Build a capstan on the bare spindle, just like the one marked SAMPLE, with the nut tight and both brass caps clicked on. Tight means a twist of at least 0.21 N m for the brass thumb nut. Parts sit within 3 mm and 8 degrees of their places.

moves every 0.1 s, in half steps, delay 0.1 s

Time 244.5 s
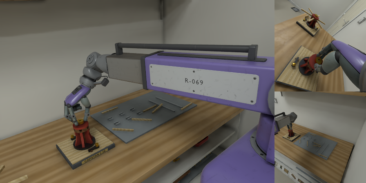C522 R444591418500600500416500445024t515526622i524564623m506565623r492531578l482532570e484540419

Rt501512497i499496499m500495498r500499498l501500499
Rt502518495i498492498m500492497r500499496l501499496
R504498502500508500500t502515495m500493497l502499496
R503498499500530500500i499491498r500499496l502499496
R503498499500558500500r500499496l501500496
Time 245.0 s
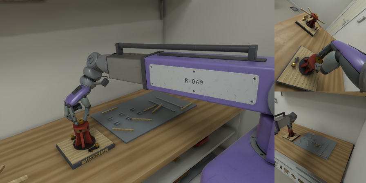C522 R444591418500600500414500448020t515529622i524563623m507564622r492531575l483531566e484540419

R503498499500588500500t502515496m499493498r500499496l501499496
R503498499500606500500t502517495i498490498m499492497r500499496l501499496
R503498499502614501500t503519493i498489497m499490496r500499496l501500496
R503498499502614501500t503520493i498488497r500499496l500500497
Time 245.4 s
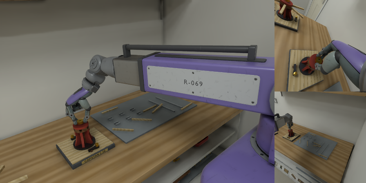C522 R444591418501600499400501507020t514529622i524563623m506564623r492529570l484530561e491540407

R504498500502614501500r500499496l500500498
R503498499502614501500r500500496l500500498
R503498499503618499500t504519493r500500496
R502498501503616499500
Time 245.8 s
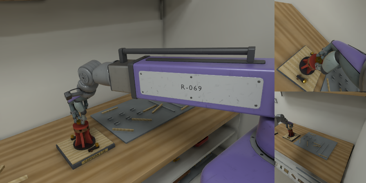C522 R444591418500600499434501575019t514530621i525563623m506564622r492528566l483531557e488540389

R502498501503616499500
R502498501503616499500
R502498501501616498500
R504498502501616498500
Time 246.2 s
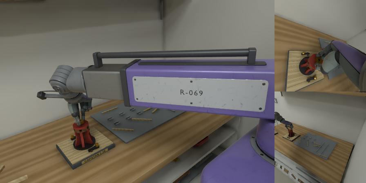C522 R444591418499600500507500600019t515529622i525563623m506564622r492528565l483531556e472540381

R503498499499614497500
R503498499499610497500t502513496i498492498m500494498
R503498499499596497500t500503500i500498500m500499500r500500499
R503496499499574497500t500499500i500501500m500501500r500500501
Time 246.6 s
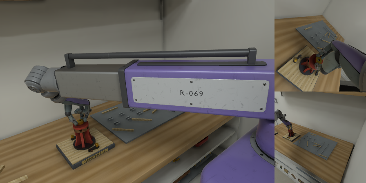C522 R444591418499600500573501568020t515529622i524563623m506564622r492528565l483531556e452540385

R503496499499542497500r499500500
Rt500500499i500501500m500501499r500500499
Rt500500499i500501500m500501500r500500499
Rt500497500i500504500m500504500
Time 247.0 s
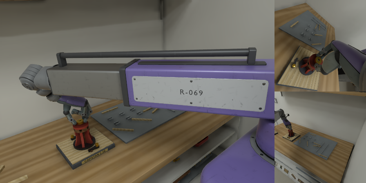C522 R444591418500600501588500547024t514527622i525565623m506565622r492528565l483531556e445540391

Rt501494500i500509500m500507500r500500503l500499504
Ri499508499r500500505l499500508
Rt501498500i499504499m500503500r499502508l499500506
R502498501500496500500t500501500r499501505l499502509
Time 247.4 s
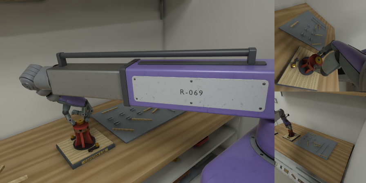C522 R444591418500600500588500547036t515521622i524573623m506572622r492528570l483530562e445540392

R502498501500474500500r500501503
R503500499500446500500r500501503l500501503
R503498499500418500500r500501503l500501502
R503498499499398502500l500501502
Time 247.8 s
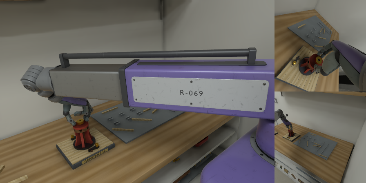C522 R444591418500600500575500567035t515523622i524573623m506572622r492530575l482532568e448540389

R503498499501388503500r500501502
R504498500502384501500l500500502
R504496500502382501500
R503496499501384503500
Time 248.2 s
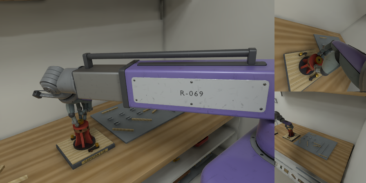C522 R444591418501600500508500600035t515523622i524573623m506572622r492531578l481532570e466540381

R503498499501386503500
R503498499501386503500
R504498500501386503500
R504496502498386504500
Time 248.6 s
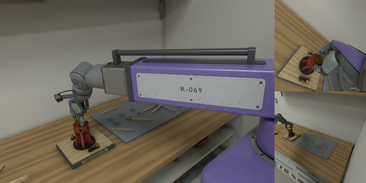C522 R444591417502600500435501576035t515523622i524573623m506572622r492531578l481532570e484540385

R503496503498386504500
R503496503498384504500
R504498502498386504500
R502498501499388502500
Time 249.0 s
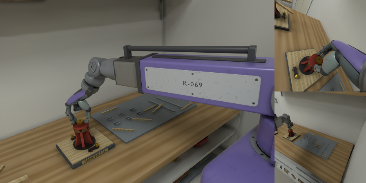C522 R444591418501600501400501508035t515523622i524573623m506572622r492531578l481532570e492540401

R501496503497402501500
R501496503497422501500t500501500
R502498501497454501500t500504500i500497500m500496500
hold
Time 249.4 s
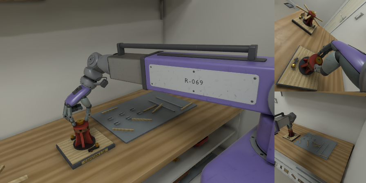C522 R444591418500600501414500449034t515523622i524573623m506572622r492531578l481532570e486540417

Rt500504500i500497500
Rt500504500i500497500m500496500
Rt500501500i500497500
Rt500498500i500497500m500496500
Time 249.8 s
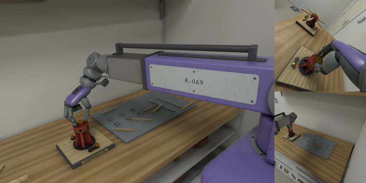C522 R444591418500600501416500446026t515527622i524569623m506567622r492531578l481532570e484540419

Rt500498500i500497500m500496500
Ri500497500
Ri500497500m500501500
Ri500497500
Ri500496500
